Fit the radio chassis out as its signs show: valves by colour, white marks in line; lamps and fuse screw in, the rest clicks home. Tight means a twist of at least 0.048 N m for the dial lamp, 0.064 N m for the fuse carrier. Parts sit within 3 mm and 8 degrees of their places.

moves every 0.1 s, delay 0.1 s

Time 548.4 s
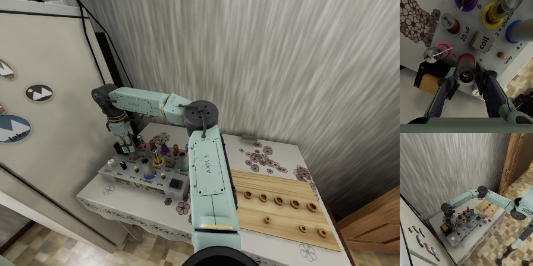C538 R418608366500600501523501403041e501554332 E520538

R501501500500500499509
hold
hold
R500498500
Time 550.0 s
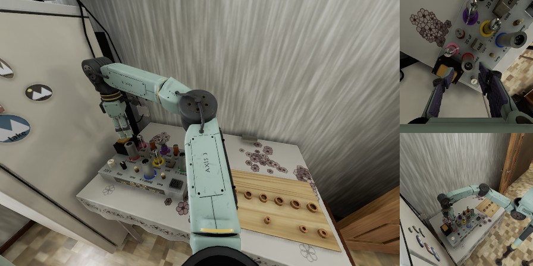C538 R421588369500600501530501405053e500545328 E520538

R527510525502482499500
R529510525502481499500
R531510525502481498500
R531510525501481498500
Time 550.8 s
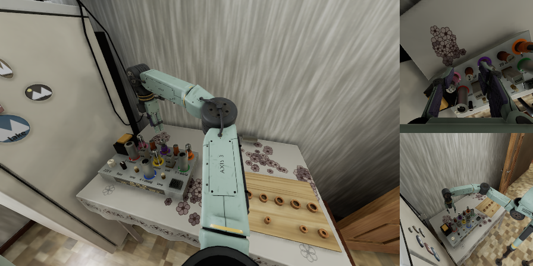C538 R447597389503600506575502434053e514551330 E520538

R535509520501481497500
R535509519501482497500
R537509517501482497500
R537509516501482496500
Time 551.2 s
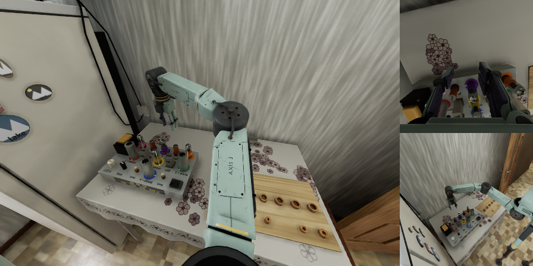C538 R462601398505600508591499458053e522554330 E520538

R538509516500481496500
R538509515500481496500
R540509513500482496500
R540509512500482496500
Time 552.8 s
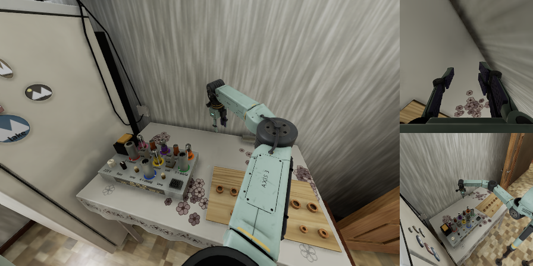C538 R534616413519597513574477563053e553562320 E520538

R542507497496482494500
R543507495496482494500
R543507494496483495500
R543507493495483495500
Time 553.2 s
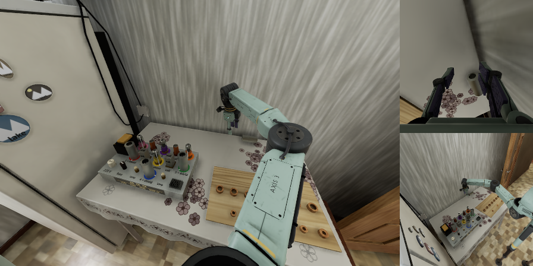C538 R552619411523596513552476582053e560563315 E520538

R537506493496485495500
R531505494496487496500
R523503495497490497500
R517503496498493497500
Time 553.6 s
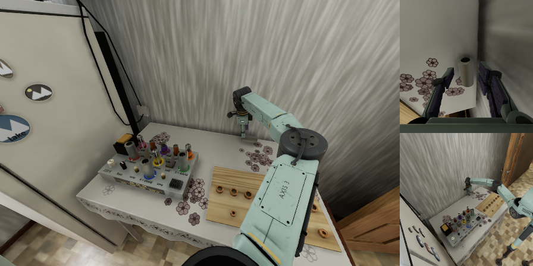C538 R569621408526596513530479593053e565564311 E520538

R510502497499496498500
R505500499
hold
R500500500
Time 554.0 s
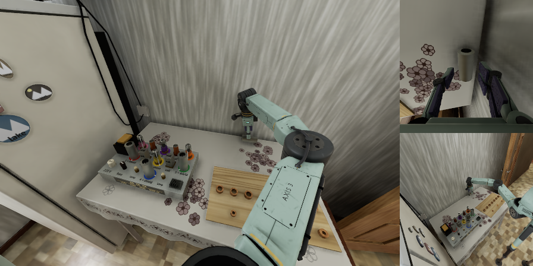C538 R574622407528595513523480595053e567564309 E520538

hold
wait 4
R499499500
hold
hold
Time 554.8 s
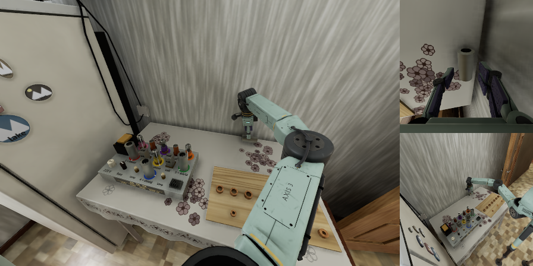C538 R574622407528595513523480595053e567564309 E520538

hold
R501509501
R501517503499501500500
R501519503
R501517503
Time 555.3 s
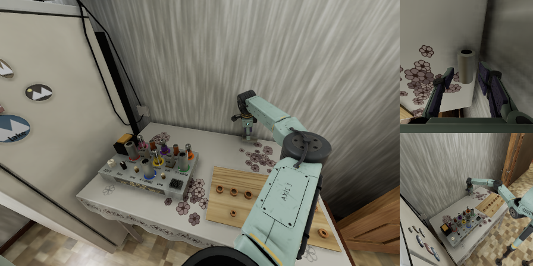C538 R574626408528595512524481595053e566566310 E520538

R501515502
R500512503
R500509502
R500507501
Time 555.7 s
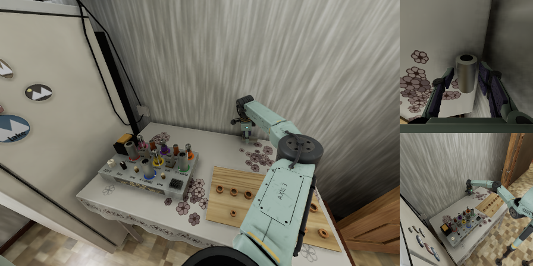C538 R574632409528595512524481595053e566569312 E520538

hold
hold
R500500500501500500478
hold
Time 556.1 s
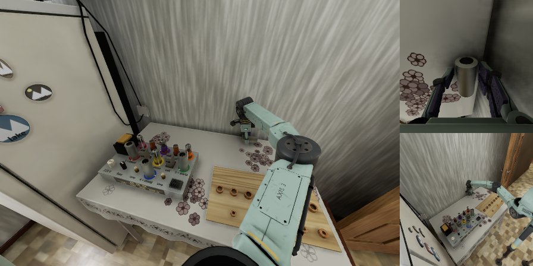C538 R574634409528595512524481595053e566570312 E520538

R500500500500500500500
hold
hold
hold
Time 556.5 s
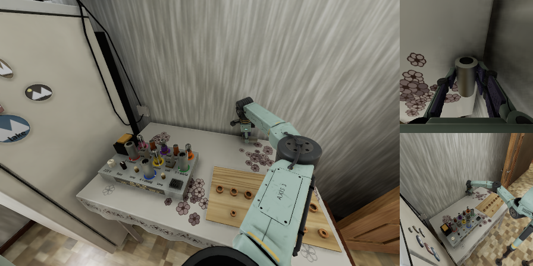C538 R574634409528595512524481595042e566570312 E520538

hold
hold
hold
hold
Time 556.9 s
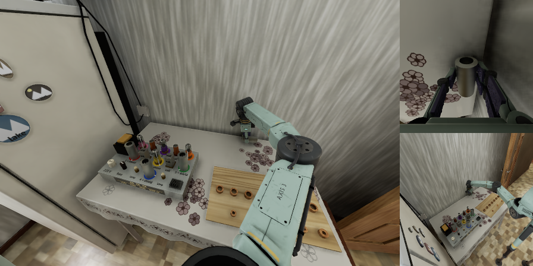C538 R574634409528595512524481595041e566570312 E520538

R500493500
R500486500
R500478500
R500473500
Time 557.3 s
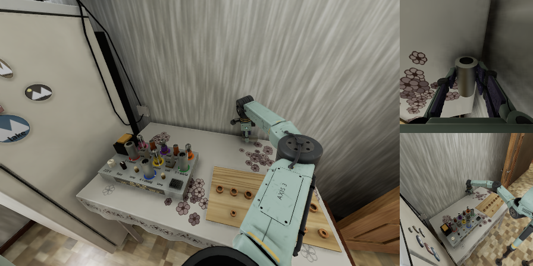C538 R574631409528595512524481595041e566569312 E520538

R500469500
R500470500
R500469500
R500471500
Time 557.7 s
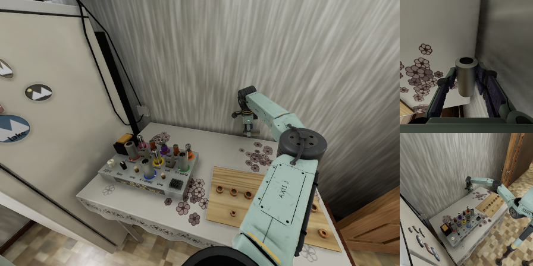C538 R574618409528595512524480595041e564563311 E520538

R500473500
R499479499
R495494496498498504500
R490509491496496509500
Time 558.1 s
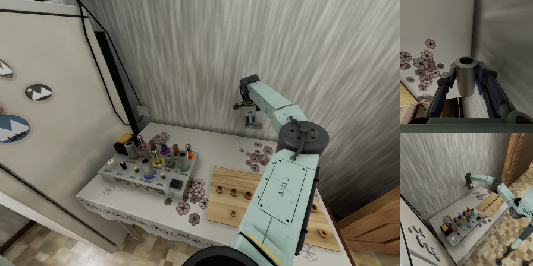C538 R574608409528595512524481595041e562558312 E520538

R486518487495495512500
R482518484495495514500
R479517483495495516500
R479516482495494517500
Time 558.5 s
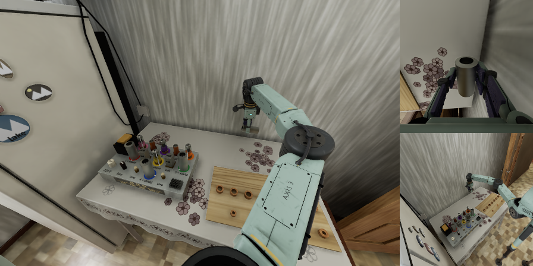C538 R568612404512599508520490597041e566561309 E520538

R479514483495494518500
R480511483496495517500
R479509483497496517500
R479506483497496518500
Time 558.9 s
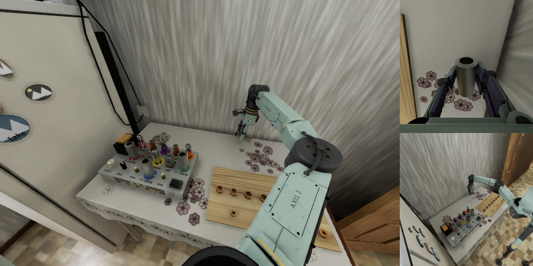C538 R559619396486599501513501599041e572568306 E520538

R479503484497496518500
R479501485498497518500
R480499485499497518500
R481497486499498518500
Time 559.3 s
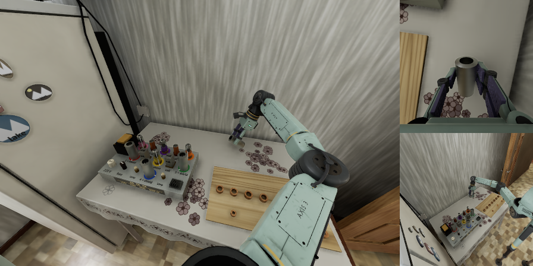C538 R549620389460592497506506600041e576576302 E520538

R482495487500498518500
R482493488500499518500
R484490489500500518500
R485488490501500518500
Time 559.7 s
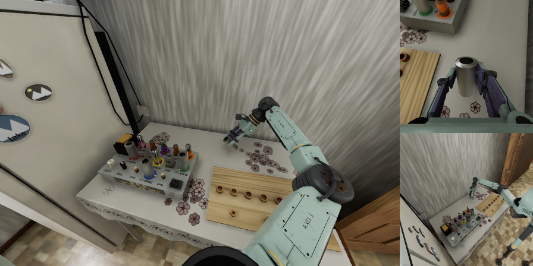C538 R541618383437578496502507600041e580585297 E520538

R488487491502501518500
R489486492502501519500
R491484494502502518500
R492483495502502518500
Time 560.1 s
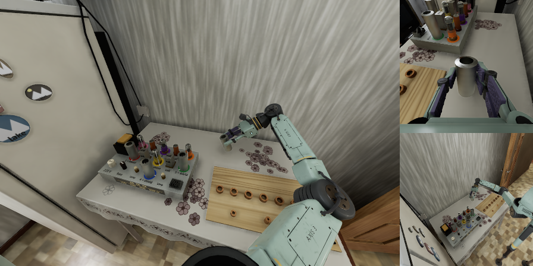C538 R535612380419558498501505600041e582594292 E520538

R494482496503503518500
R497481497503504517500
R499483498502504514500
R500488499502504512500
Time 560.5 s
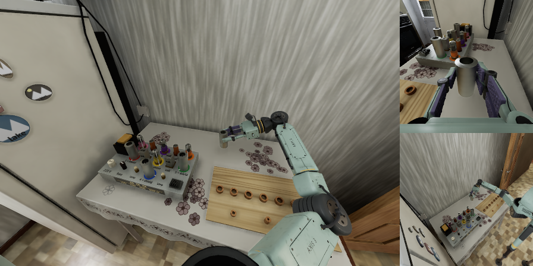C538 R533605378407535504505501600041e583603287 E520538

R500502499
R500517500
R500524500500500501500
R500527500
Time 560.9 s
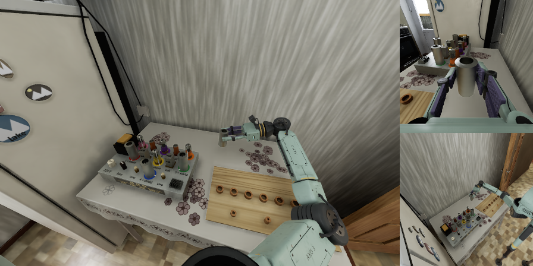C538 R533605377404525508509500600041e582609285 E520538

R501527500
R500527500
R500525500
R500521500
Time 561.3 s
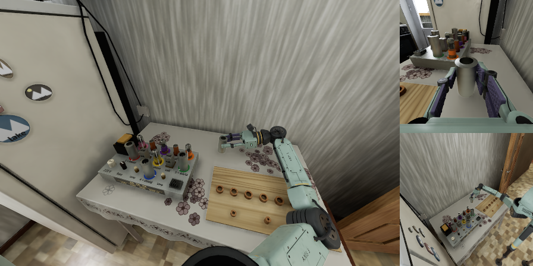C538 R533616377403524508509500600041e580615284 E520538

R500513500
R500506500
hold
hold
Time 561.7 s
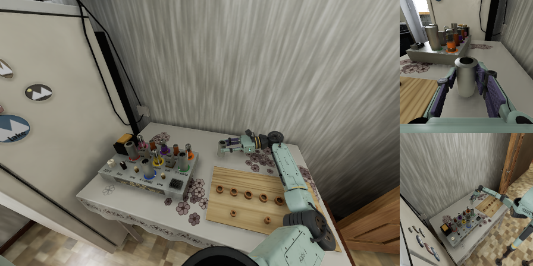C538 R533623377403524508509500600041e579618283 E520538

hold
R500500500
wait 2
R502501499500500499500
R504502498
R503503499
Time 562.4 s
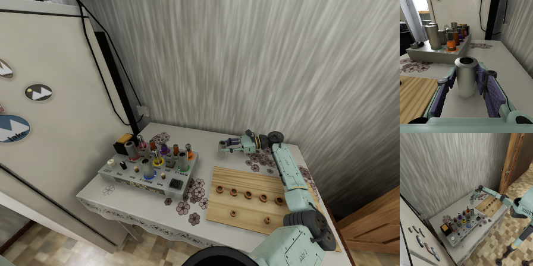C538 R534623377404525508509500600041e579618283 E520538

R501504500
R500505500
R500505500
R500504500
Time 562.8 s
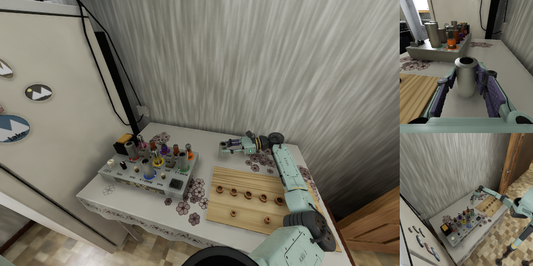C538 R534625377404525508509500600041e579618283 E520538

R500503500
R500502500
hold
hold
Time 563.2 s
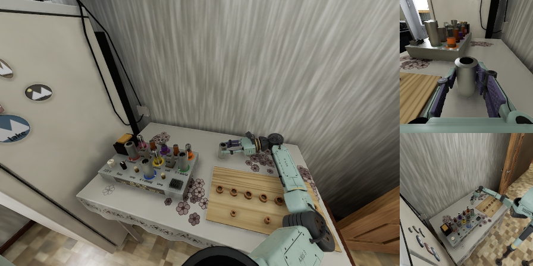C538 R534626377404525508509500600041e579619283 E520538

R500501500
hold
R500501500
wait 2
R500500500500500500512
R500499500
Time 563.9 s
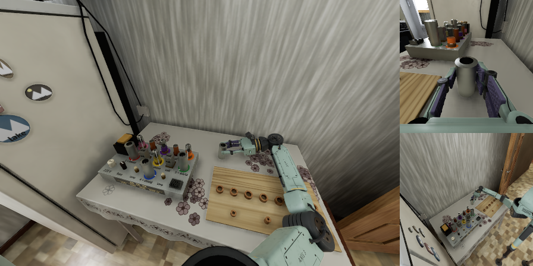C538 R534626377404525508509500600041e579619283 E520538

hold
R500498500
R500494500
R500488500
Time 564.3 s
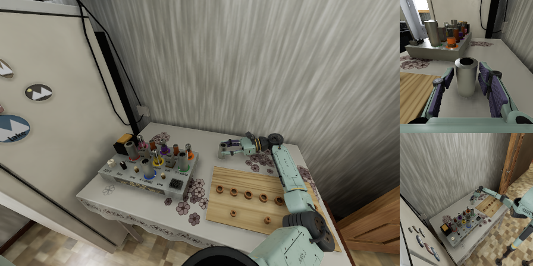C538 R534626377404525508509500600053e579619283 E520538

R500483500
R500479500
R500479500
R500479500
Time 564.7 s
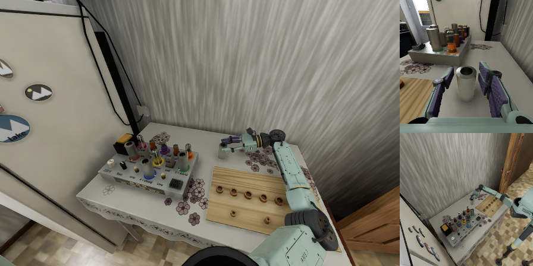C538 R534619377404525508509500600053e580616283 E520538

R500479500
R499480499500499500500
R494489495501496498500
R489498491502492495500
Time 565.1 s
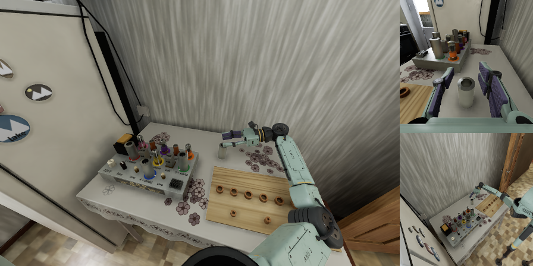C538 R534610377404525508508500600053e582612284 E520538

R485502488503488493500
R484502487504486491500
R485503486504486490500
R487504486505486489500
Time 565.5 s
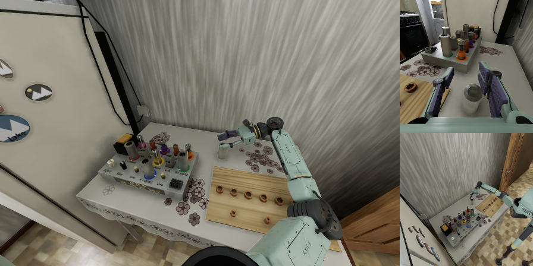C538 R528610372407535494492495600053e581608288 E520538

R489504487505485488500
R491504489506485488500
R493503490506486488500
R496502492506487488500e500474509
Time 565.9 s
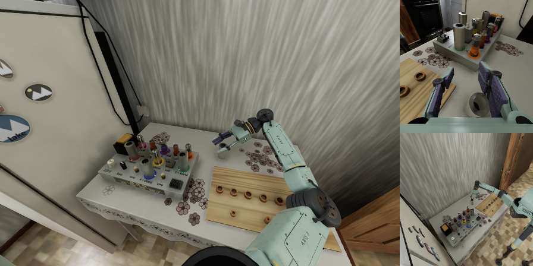C538 R523612367417552478469491595053e580602293 E520538

R498502494507487488500e502467506
R499501496508487487500e501464506
R501500499508488487500e499465506
R503499501508489487500
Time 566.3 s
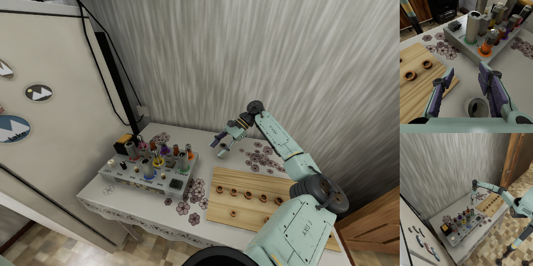C538 R522613364434569469450490586053e580590296 E520538

R504498503509490487500e497465505
R504497504509490486500e496464503
R506494506510491486500e495471503
R507494509510491486500e493477504
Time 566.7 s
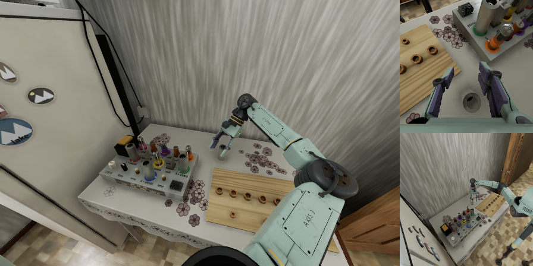C538 R523614365454584470435491575053e579577298 E520538

R507489512511492486500e493477504
R507488513512493486500e494478502
R508487514512493487500
R508485515511494487500
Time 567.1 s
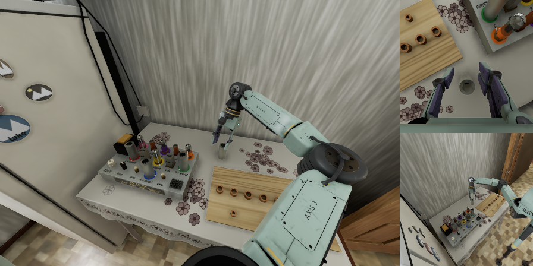C538 R526608369476595480424495565053e576565300 E520538

R506485514510496489500
R505486512509496491500
R504488509508497492500
R503491507506498494500
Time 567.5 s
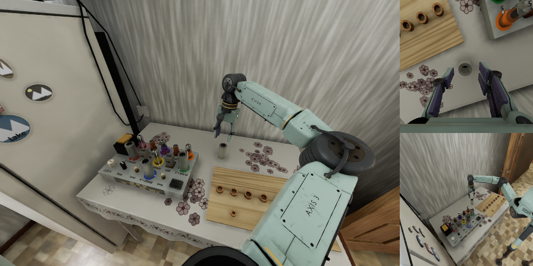C538 R529602375494600494419499559053e573557300 E520538

R502494505
R501497502502500499500
hold
R500500500
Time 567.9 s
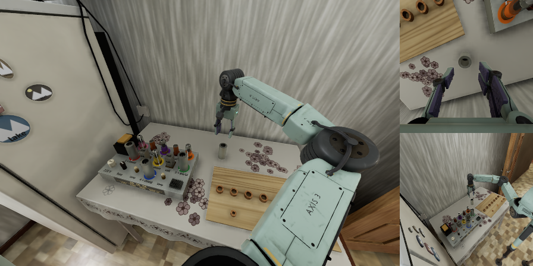C538 R530599377500600500418500557053e573554299 E520538

hold
hold
hold
R501507500499500500503
R501514500
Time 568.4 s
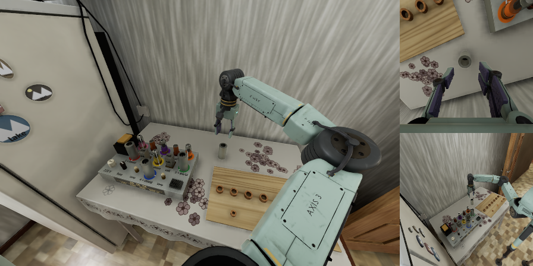C538 R530599378500600500418500557053e573554299 E520538

R501521499
R502525499
R503526500
R502527499
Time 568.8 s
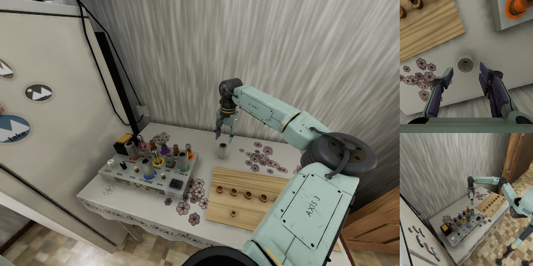C538 R531607377500600500418500557056e574558299 E520538

R501527499
R501524500
R500518500
R500511500
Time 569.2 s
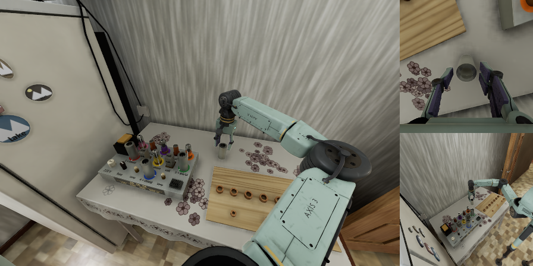C538 R531618377500600500418500557056e576564299 E520538

R500505500
hold
R500500500
R500500500500500500475
hold
